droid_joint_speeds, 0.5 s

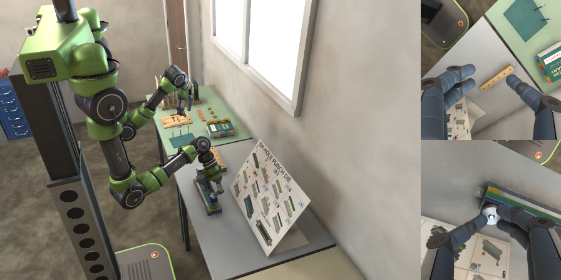R joints -23 -3 106 -40 -97 -101, 444 -144 936, 0 0 -100, -45 89 0, 12, tips 0 -13 143, 12 16 146, -12 15 145. L joints 1 2 134 -27 -103 -151, 445 278 1123, -1 0 -100, 72 70 0, 44, tips 0 31 145, 12 -30 147, -12 -30 146. Torso joints 758. Base. Camera 131 -1116 1935, 25 78 -57, 95 -32 -2

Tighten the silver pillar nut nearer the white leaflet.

[0.00, 0.00, -0.01, 0.00, 0.00, 0.01, 0.65, 0.000, -0.057, 0.016, 0.000, 0.044, 0.010, 0.000, 0.044, 0.010, 0.00, 0.00, 0.00, 0.00, 0.00, 0.00, 0.65, 0.000, 0.000, 0.000, 0.000, 0.000, 0.000, 0.000, 0.000, 0.000, 0.000, 0.000, 0.000, 0.000]
